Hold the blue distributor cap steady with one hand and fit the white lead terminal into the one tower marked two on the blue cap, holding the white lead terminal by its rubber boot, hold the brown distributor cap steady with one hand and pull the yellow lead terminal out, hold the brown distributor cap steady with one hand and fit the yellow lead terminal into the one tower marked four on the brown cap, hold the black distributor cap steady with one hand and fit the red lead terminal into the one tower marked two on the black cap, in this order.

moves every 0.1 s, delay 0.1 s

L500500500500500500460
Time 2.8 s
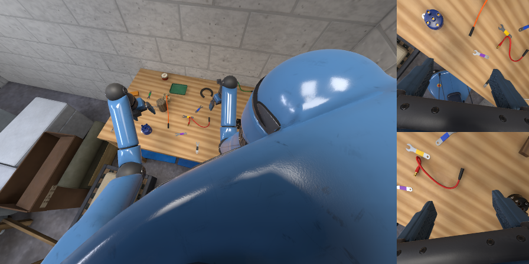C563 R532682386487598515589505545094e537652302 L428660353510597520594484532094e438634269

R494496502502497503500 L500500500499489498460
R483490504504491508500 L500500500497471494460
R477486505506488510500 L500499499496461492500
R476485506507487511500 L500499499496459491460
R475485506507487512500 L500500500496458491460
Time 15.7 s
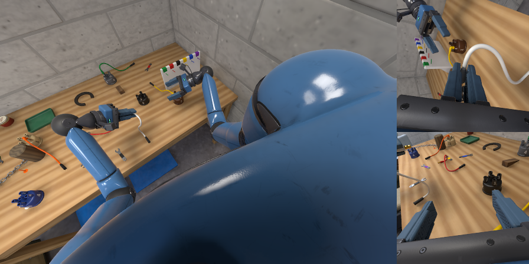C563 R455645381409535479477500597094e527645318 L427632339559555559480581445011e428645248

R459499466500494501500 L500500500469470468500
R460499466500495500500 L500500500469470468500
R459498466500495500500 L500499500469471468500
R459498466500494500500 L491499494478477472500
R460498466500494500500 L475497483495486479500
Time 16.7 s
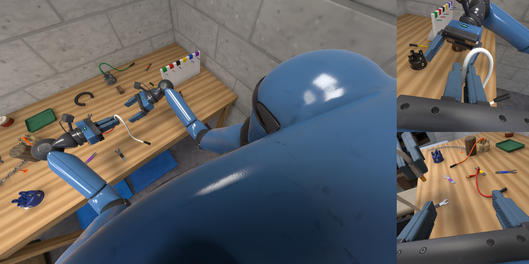C563 R412644346415534460457500590094e510645309 L411630328563533571573507432011e425648236

R486499489500498500500 L460495474511494486500
L469496480508496489500
L486498491504498494500
R502500500 L498499499
hold
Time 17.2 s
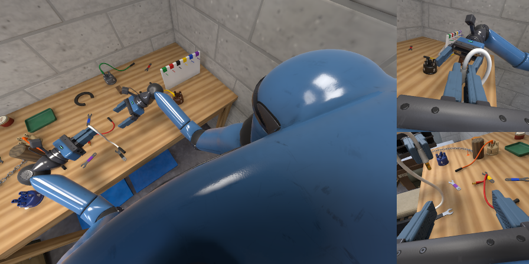C563 R401644337417534456453500588094e505644309 L391629316560504580580500440011e422649230

hold
hold
hold
hold
B503503506
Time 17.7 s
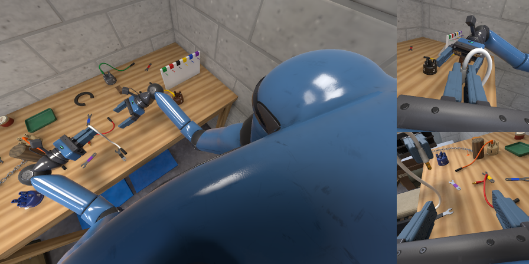C563 R402644337417534456453500588094e505644308 L391628316560503580580500440011e422649229

B508508518
B515514532
B520520544
B525525555
B528529563
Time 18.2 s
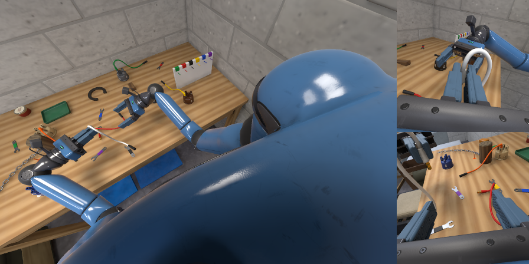C563 R401644337417534456453500588094e504644308 L391628316560504580580500440011e421649229

B529531568
B530532570
B530532569
B528530566
B525527560
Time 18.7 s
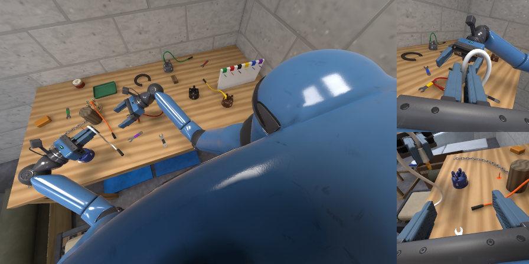C563 R402644337417534456453500588094e501644309 L391628316560503580580500440011e420649227

B522522550
B518517539
B512511526
B505505512
hold
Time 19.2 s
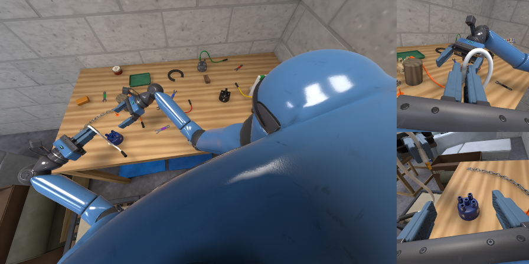C563 R402644337417534456453500588094e506644308 L392629316560503580580500440011e423649229

hold
hold
hold
hold
hold
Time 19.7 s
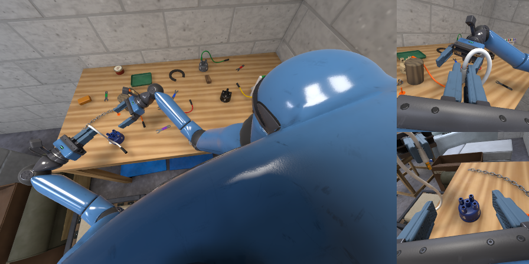C563 R401644337417534456453500588094e505644308 L391628316560503580580500440011e422649229

hold
R500502499
R494519497
R487537494
R483545493
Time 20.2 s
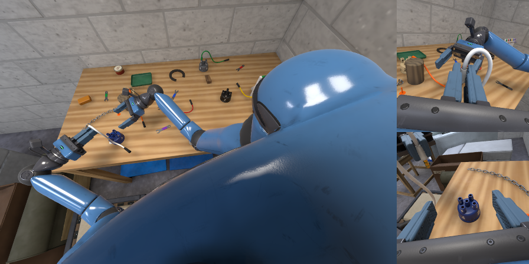C563 R400647337417534456453500588094e505644308 L391628316560503580580500440011e422649229

R485542494
R492526496
R498508499
hold
hold
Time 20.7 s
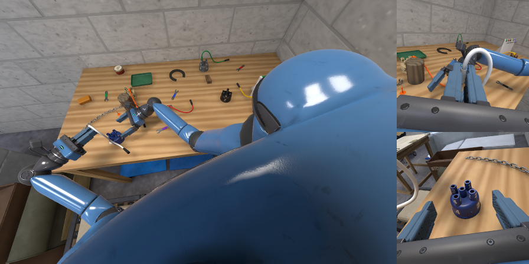C563 R395664334417534456453500588094e503644307 L392629316560503580580500440011e422649229

hold
hold
hold
hold
hold
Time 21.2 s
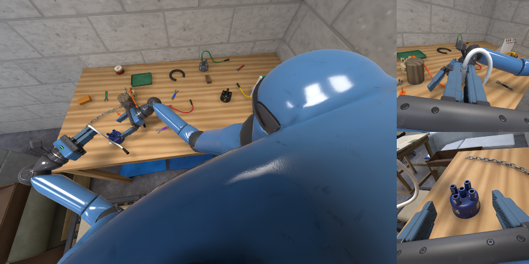C563 R395664334417534456453500588094e503644307 L392628316560503580580500440011e422649229

hold
R493512495
R486524491
R484524490
R484517491
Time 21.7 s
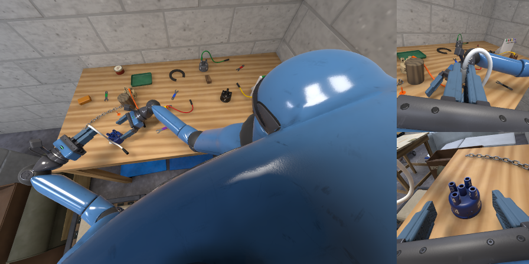C563 R391669332417534456453500588094e501643307 L391628316560503580580500440011e422649229

R485512491
R485509491
R486508492
R486507493
R491504496
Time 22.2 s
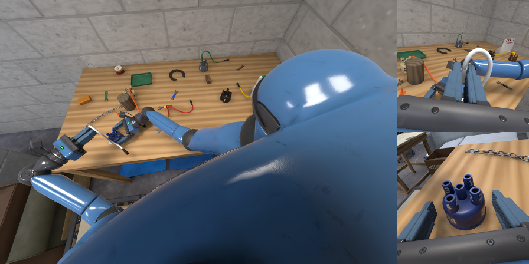C563 R384676328417534456453500588094e495639307 L391628316560503580580500440011e422649229

hold
hold
hold
hold
hold
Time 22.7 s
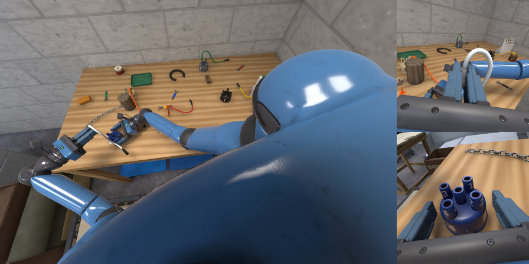C563 R381677326417534456453500588094e493638308 L391628316560503580580500440011e422649229

hold
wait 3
R500500499500500500461
hold
hold
R501499500
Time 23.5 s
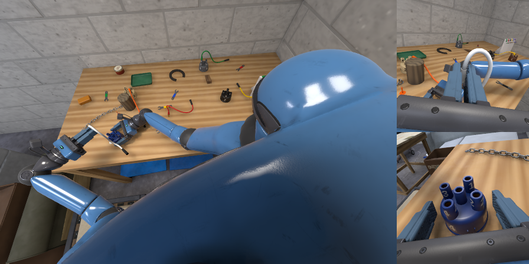C563 R381678326417534456453500588094e493638308 L392628316560503580580500440011e422649229

hold
hold
R500500500
hold
L500503502
R500503500 L498519510
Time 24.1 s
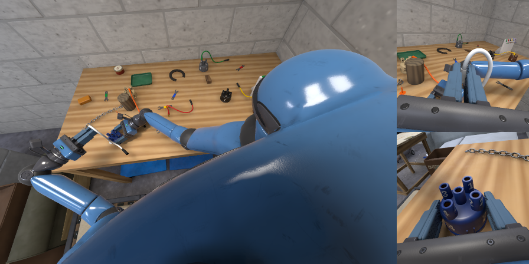C563 R381677326417534456453500588070e493638308 L391628316560503580580500440011e422649229

R500505500 L496536519
R500506500 L494544524
L492545526
L488540526
L486534525
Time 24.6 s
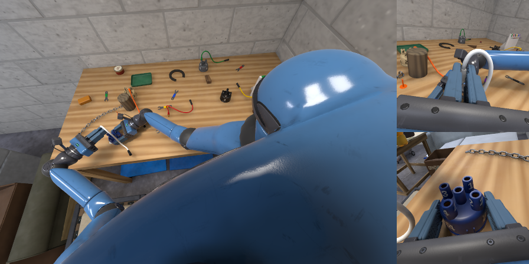C563 R380678327417533456453500588070e492638308 L389646326560503580580500440011e419647234

L487524520
L490515514
L494508508
hold
hold
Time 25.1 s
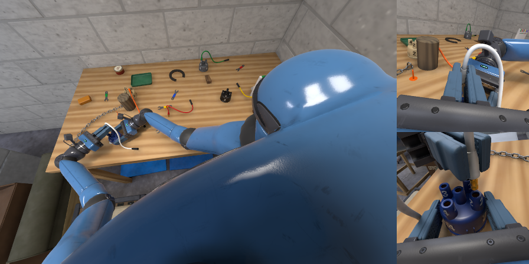C563 R380677327417533456453500588070e492638308 L384658335560503580580500440011e411641241

hold
hold
hold
hold
L498501501
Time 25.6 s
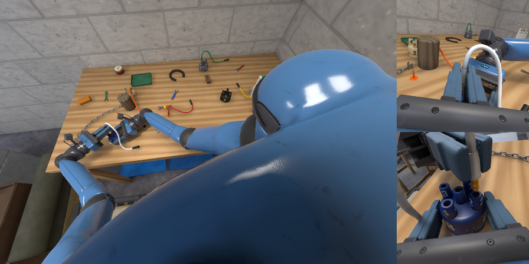C563 R380677327417533456453500588070e492638308 L384658335560503580580500440011e411642241

hold
hold
hold
hold
L500502500
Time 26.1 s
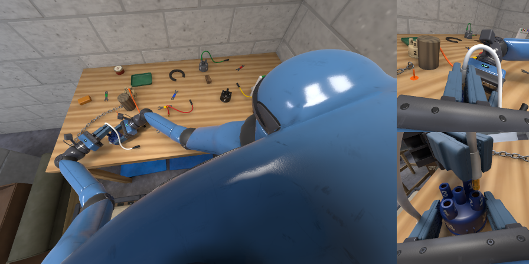C563 R380677327417533456453500588070e492638308 L383658335560503580580500440011e411641242

L501502500501501499500
L501502500
L500503500501500500500
L500505500
L500507500
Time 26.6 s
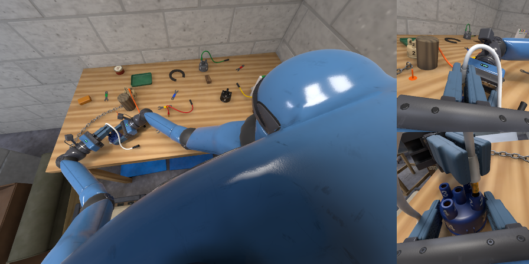C563 R380677327417533456453500588070e492638308 L384659335561502580580500439011e411641242

L499508500
L499508500
L499506500
hold
L500505500499500500500
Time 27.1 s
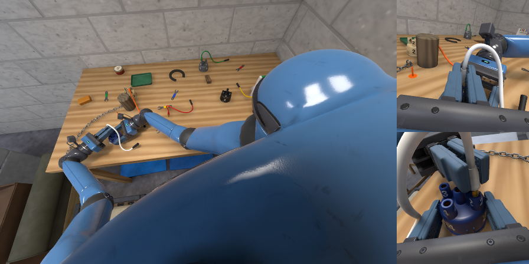C563 R380678327417533456453500588070e492638308 L384661335560501580580501440011e410641242

hold
hold
L500508500
L500513500
L500515500
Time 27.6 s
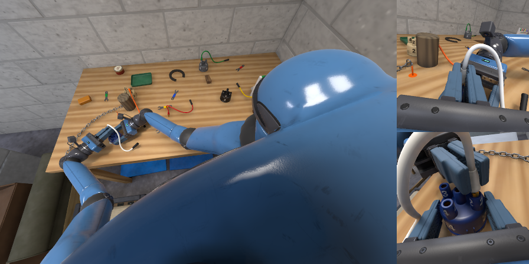C563 R380677327417533456453500588070e492638308 L384662335560501580580501440011e410641242

L500517500
L500517501
L500512500
L500507501
L500501501
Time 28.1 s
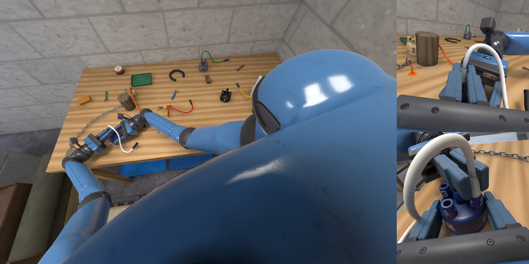C563 R380678327417533456453500588070e491638309 L383664335561499580580501440011e408639244

L500498500
L500496500
hold
hold
R500504500 L500498500
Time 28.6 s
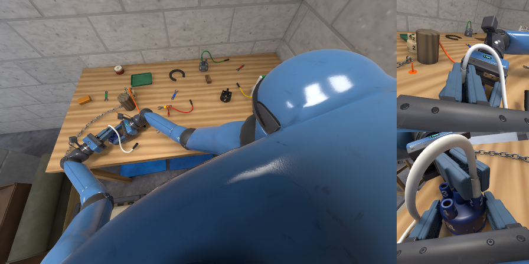C563 R381677326417533456453500588070e493638308 L384664335560503580580500440011e411641242

R500502500 L500499500
R500501500 L500500500
hold
hold
hold
hold
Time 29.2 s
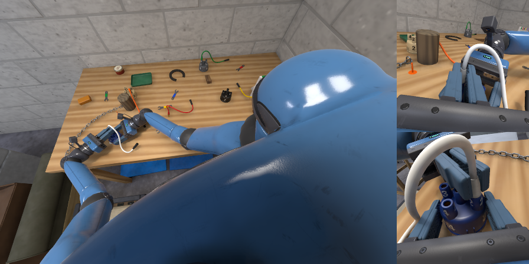C563 R381677326417534456453500588070e493638308 L384664335560502580580500440011e410641242

L501500499
hold
hold
L501500499500500499516
hold
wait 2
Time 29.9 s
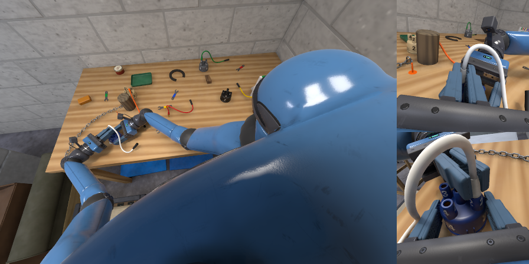C563 R381677326417534456453500588070e493638307 L384664334560501580580500440011e411641242

hold
hold
L498499498
L490494489
L479490480
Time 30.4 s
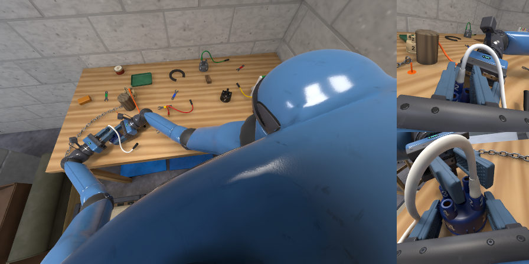C563 R381677326417534456453500588070e493638308 L384664334560501580580500440027e411641242

L470492482
L467495490
L478497497
hold
L500500500
